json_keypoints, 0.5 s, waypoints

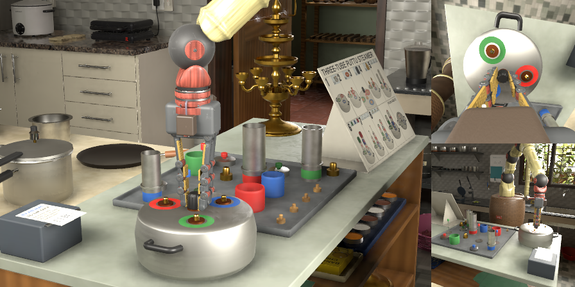R 542 447 126, 0 0 -100, 97 24 0, 25. Base. Camera -153 1505 571, 50 -82 -26, -85 -52 -1
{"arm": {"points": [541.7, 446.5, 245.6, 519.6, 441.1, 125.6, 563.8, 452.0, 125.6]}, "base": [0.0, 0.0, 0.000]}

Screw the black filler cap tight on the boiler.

{"arm": {"points": [542.7, 448.2, 245.5, 530.6, 458.6, 125.5, 552.6, 435.7, 125.5]}}
